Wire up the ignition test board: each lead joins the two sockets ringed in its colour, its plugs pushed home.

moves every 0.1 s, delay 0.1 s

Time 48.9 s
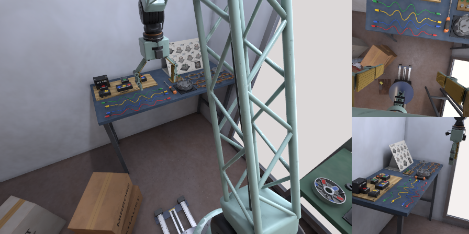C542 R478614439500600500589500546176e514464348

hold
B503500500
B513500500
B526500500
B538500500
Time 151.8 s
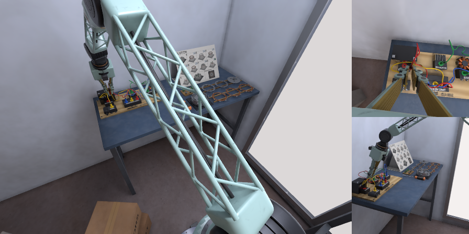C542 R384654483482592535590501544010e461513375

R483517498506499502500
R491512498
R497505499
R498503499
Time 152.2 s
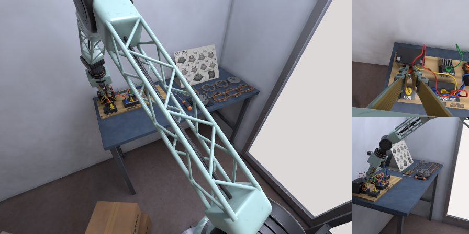C542 R379659483480590540589500545010e457515375

hold
hold
hold
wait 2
R499503500
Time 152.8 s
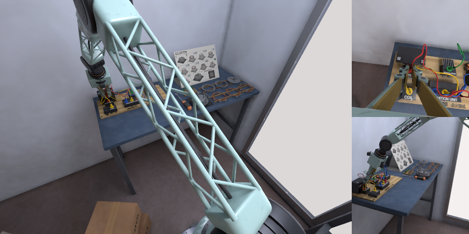C542 R379659483480590540589500545010e457516375

R499506499501499499500
R499510498
R499511498502500500500
R500511499
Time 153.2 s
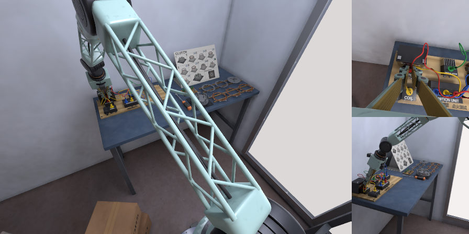C542 R378663482480589541589499546010e456517375

R500511499
R500510499
R500511500499500499500
R501514499
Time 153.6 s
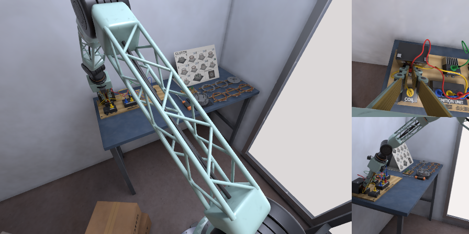C542 R378666482480589541589498546010e455519376

R501519499497500498500
R502521498
R502520498496500498500
R502520498
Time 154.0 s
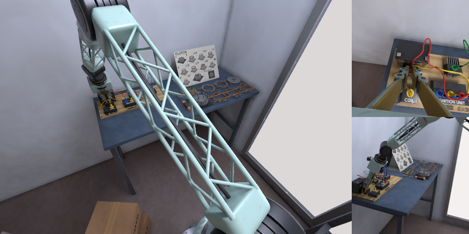C542 R378668483480589541589498546010e454520377

R502519498
R502514498497500498500
R501509499498500499500
R501504499499500499500
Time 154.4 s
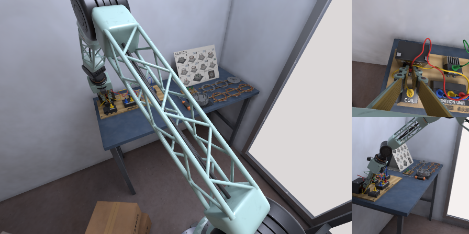C542 R378668482480589541589498546010e454520376

R500499500500500500500
R500498499
hold
hold
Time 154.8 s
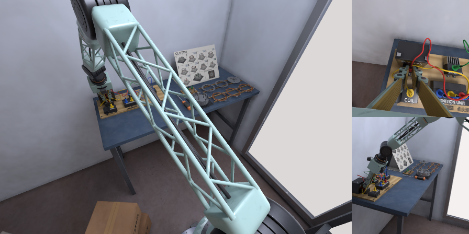C542 R378668482480589541589498546010e455520376

R500498500500500500510
hold
hold
hold
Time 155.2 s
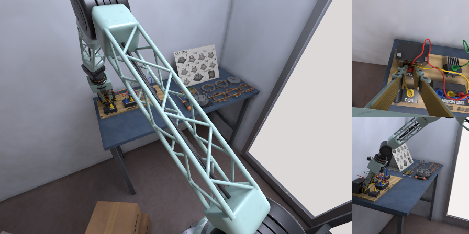C542 R378667482480589541589498546020e455519376

hold
hold
hold
R502496498
R504490495
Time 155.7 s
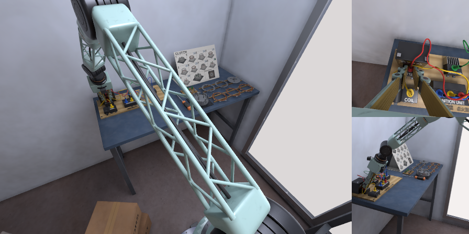C542 R378667482480589541589498546020e455519376

R509479490
R515471487500500500540
R523465485500500500540
R530464484499500499540
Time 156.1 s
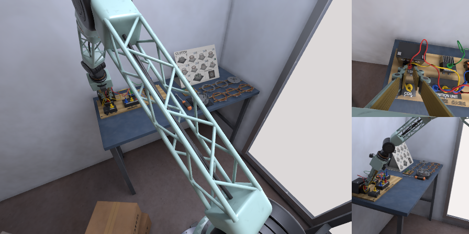C542 R383658478480589542589499546028e460507370

R537468484499500499540
R540471484499500499540
R541476485498500499540
R537482486498500499540
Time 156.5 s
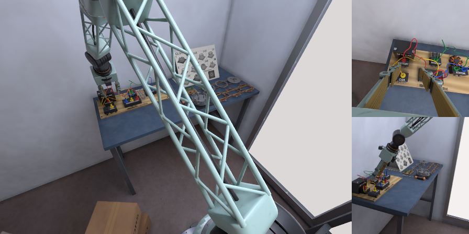C542 R398645471479588542589499546085e472492363

R527489490498501499540
R516494493499501498540
R507498497499500498540
R503499498499500499540
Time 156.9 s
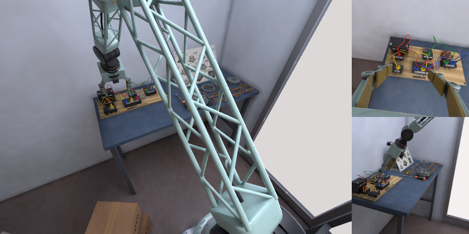C542 R408640467480589542589499546142e477486360

hold
hold
hold
hold
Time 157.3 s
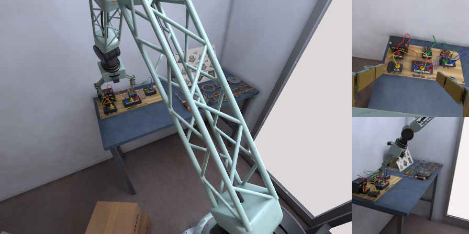C542 R409640467480589541589499546175e477486360

hold
hold
hold
hold
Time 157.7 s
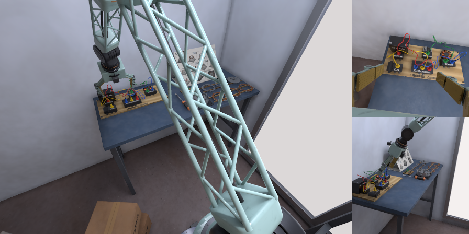C542 R409640467480589541589499546175e477486361

hold
hold
hold
hold
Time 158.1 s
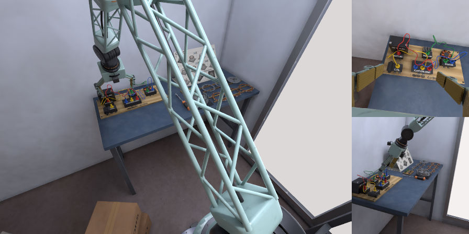C542 R409640467480589541589499546175e477486361

done
